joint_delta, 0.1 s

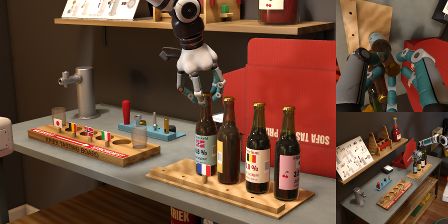R joints 32 30 92 12 40 15, 633 -323 230, 34 -5 -94, 52 -82 24, 40, tips 0 -28 146, 26 -9 147, 16 22 146, -16 23 146, -26 -9 147. Torso joints 712. Camera -522 -933 510, 82 52 -24, 53 -85 -2

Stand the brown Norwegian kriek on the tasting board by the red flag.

R500506505503488496492t500504500i495502500m498497500r502497500l505502500
